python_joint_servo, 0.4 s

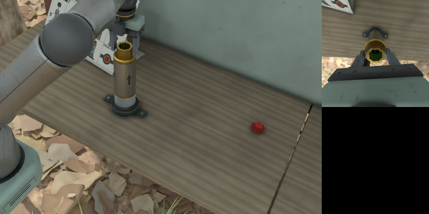R joints 74 42 85 103 -43 77 -168, 489 -136 255, 0 0 -100, 15 -99 0, 61. Torso joints 540. Base. Camera -306 -671 967, 63 31 -71, 50 -87 6
arm.servo_j([1.299, 0.733, 1.485, 1.791, -0.754, 1.350, -2.931])
arm.gripper.move(0.061)
torso.move(0.540)
base.move(0.000, 0.000, 0.000)

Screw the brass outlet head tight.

arm.servo_j([1.299, 0.730, 1.484, 1.792, -0.752, 1.349, -2.923])
arm.gripper.move(0.034)
